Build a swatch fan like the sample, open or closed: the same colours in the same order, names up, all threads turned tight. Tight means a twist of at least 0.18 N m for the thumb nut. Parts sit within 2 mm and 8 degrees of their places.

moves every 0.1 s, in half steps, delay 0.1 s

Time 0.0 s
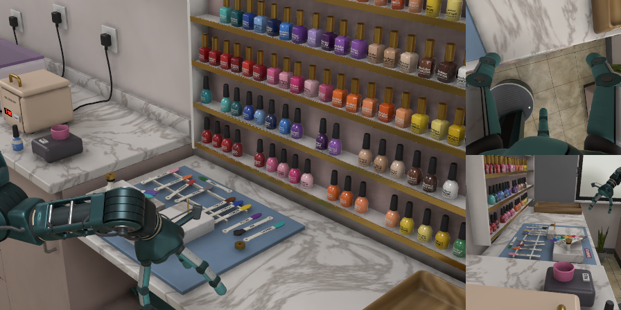C526 R474698517539592500501500400148t500416653i573542653m427542653e390658521

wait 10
B500500504
B500500515
B500500532
R501500503 B500500548
B500500560
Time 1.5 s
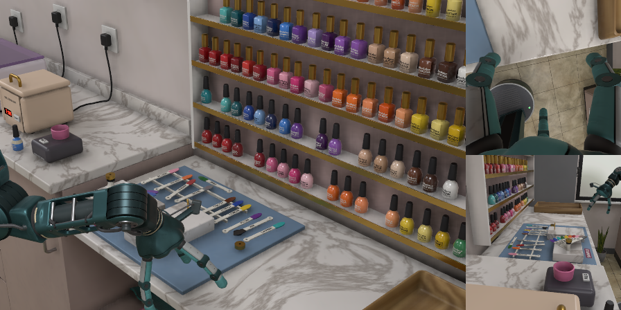C526 R473698524539592503507500400148t500416653i573542653m427542653e390658523

B500500569
R499500502 B500500575
B500500577
B500500575
B500500570
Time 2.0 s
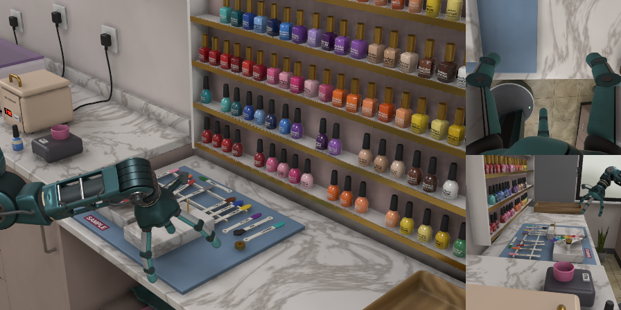C526 R468698555537592512531500405148t500416653i573542653m427542653e387658532

B500500560
B500500547
B500500533
R501500498 B500500516
B505500504
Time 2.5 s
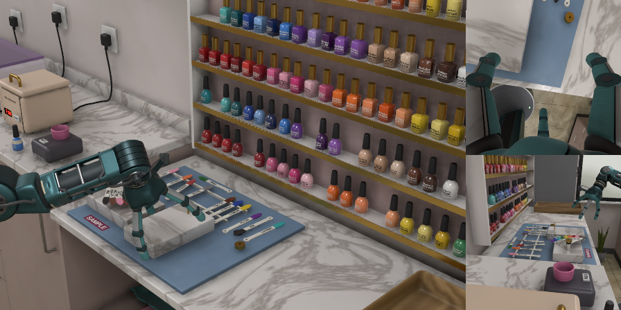C526 R459698575534592518547500412148t500416653i573542653m427542653e383658539

R502500497 B518500499
B534500499
R503502507 B549500500
B557500500
B560500500
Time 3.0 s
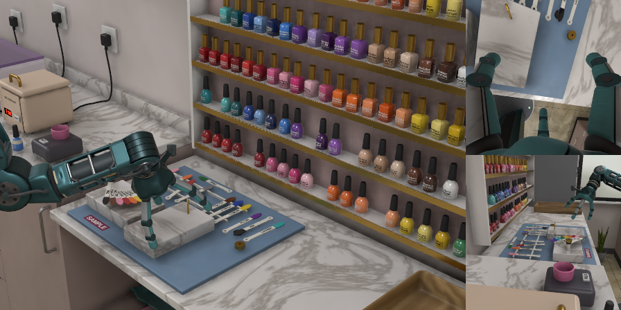C526 R464698588535592519548500412148t500416653i573542653m427542653e387658550

B556500500
B548500500
B534500500
B518500500
B505500494
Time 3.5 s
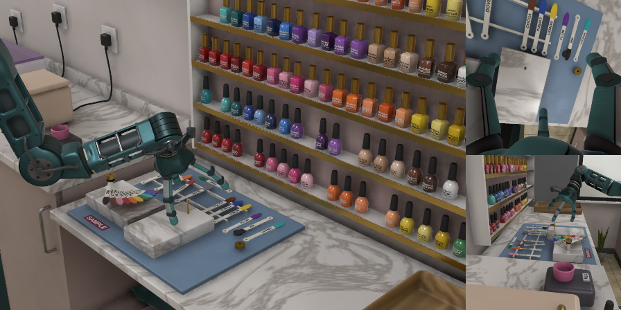C526 R473699612534592518548500412148t500416653i573542653m427542653e396658575

B499500479
B499500459
R501500496 B500500443
B500500434
R503502502 B500500433
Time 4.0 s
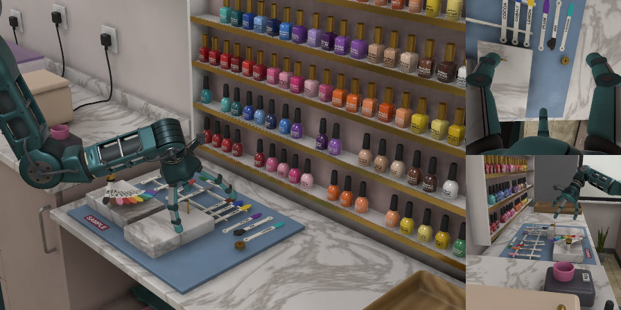C526 R478698598537592514537500407148t500416653i573542653m427542653e399658573

B500500439
B500500453
B500500471
R499500502
R498500506
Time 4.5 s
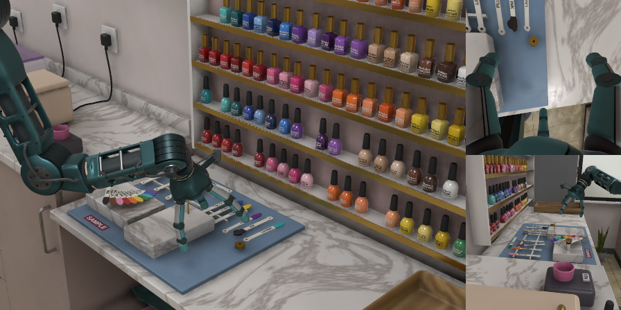C526 R484698577538592508520500402148t500416653i573542653m427542653e402658566

hold
hold
R501500498
hold
hold
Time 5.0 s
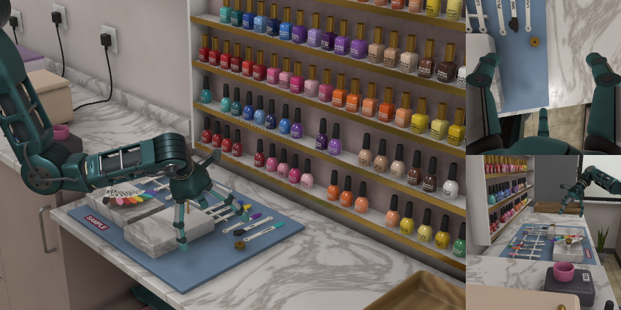C526 R484698579538592508521500402148t500416653i573542653m427542653e402658566

hold
R501490513503504499500t500502500i499499500m501499500
R500480524507508500500t500507500i494497500m506497500
R501464544511514498500t500512500i490494500m510494500
R501452562515520496500t500511500i490494500m510494500
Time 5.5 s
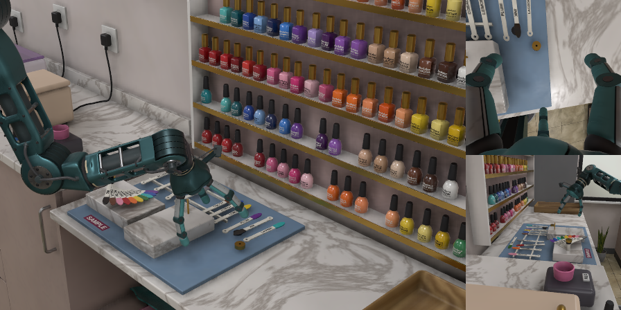C526 R485696582539592509517503402143t500421653i569540653m431540653e402658566

R500436580523528492500t500508500i491495500m509495500
R501426590528530495500t500505500i491495500m509495500
R504424593526528518500t500504500i491495500m509495500
R510430585520520545500t500505500i491495500m509495500
R514444571512514567500t500507500i491495500m509495500
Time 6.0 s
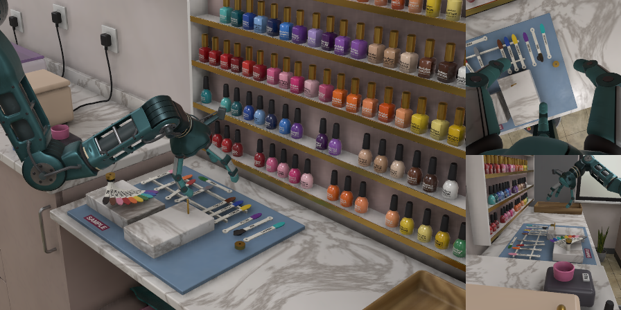C526 R485678603537591518493522403112t500433653i554531653m446531653e401659571

R515454556505510577500t500508500i491495500m509495500
R510460548500508578500t500509500i496498500m504498500
R505462542496506575500t500508500i496498500m504498500
R502468536495504567500t500508500
R502474528496504555500t500502500i491495499m509495499
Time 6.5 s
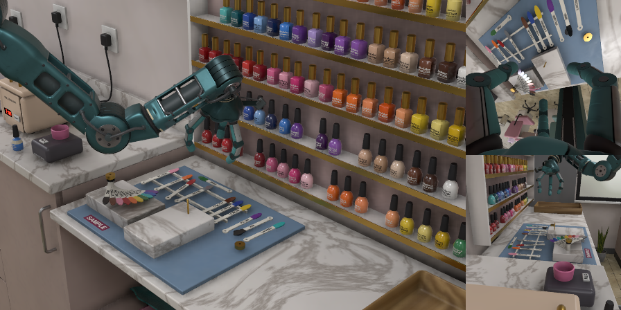C526 R486668617476595518473512404090t500445653i546526653m454526653e432641578

R501482523497504539500t500497500i499499500m501499500
R500488514499502526500t500502500
R498496506498502513500m497502500
R499498502i502501500
R499500502500500500500
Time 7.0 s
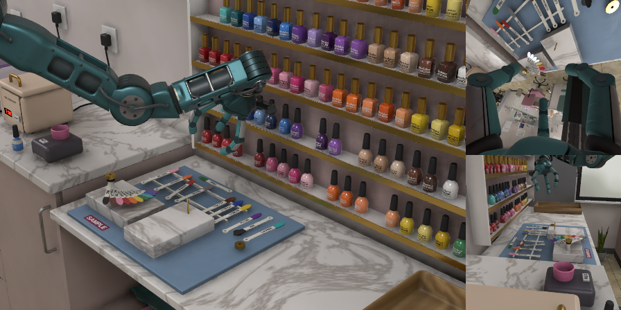C526 R486664621451586517469501405085t500448653i543525653m457525653e444627582

R500500500
hold
hold
hold
R500502500
R500510500e500512500
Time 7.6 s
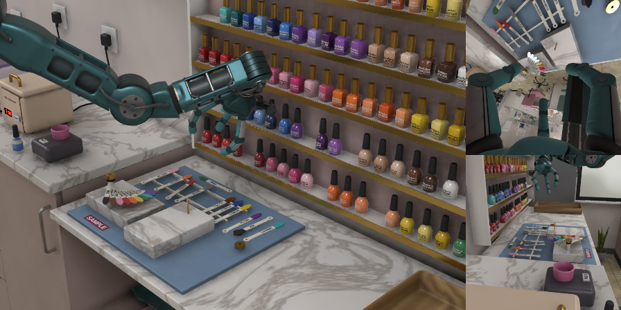C526 R486664621451586517469502405085t500449653i544525653m456525652e444627582

R500522500e500526500
R500536500e498538499
R500544500e498544499
R500554500e497548501
R500556500e497550501
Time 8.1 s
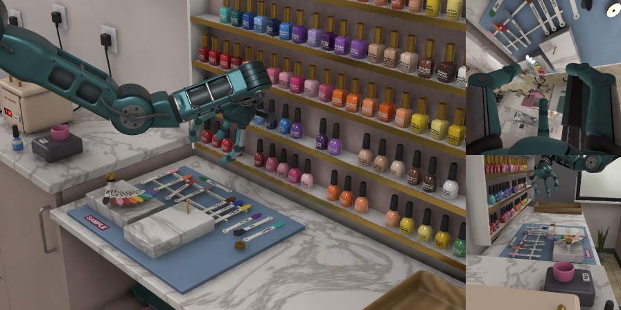C526 R486669621451586517469502405085t500449653i544525653m456525652e444633582

R500554500e497550501
R500550500e498550499
R500548500e500548500
R500546500e500548500
R500546500e500548500
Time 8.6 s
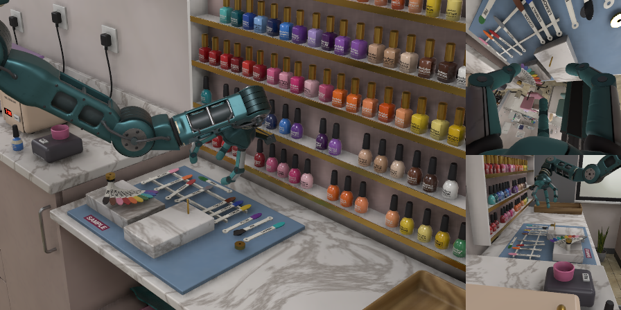C526 R486684621451586517469502405085t500449653i544525653m456525652e444646582

R500548500e500548500
R500546500e500548500
R500546500e500548500
R499546502e500548500
R499548502e500546500
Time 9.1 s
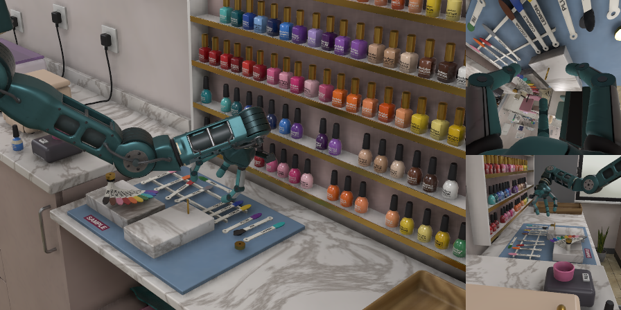C526 R486697621451586517469502405085t500449653i544525653m456525652e444658582

R500546500e500546500
R500546500e500546500
R500540500e500546500
R500530500e502542501
R500518500e500526500
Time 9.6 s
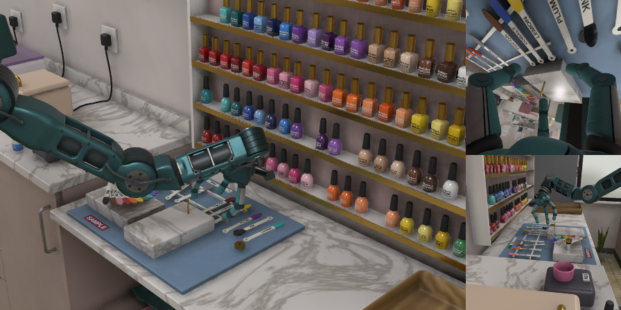C526 R486707621451586517469502405085t500449653i544525653m456525652e444670582

hold
hold
hold
hold
hold
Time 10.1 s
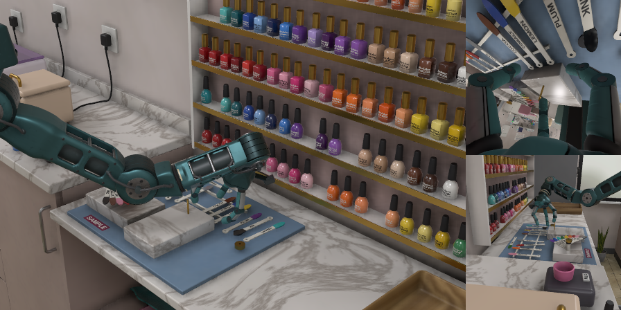C526 R486710621451586517469502405085t500449653i544525653m456525652e444673582

R500512500
R498524499
R498528499
R501522498
R501516498
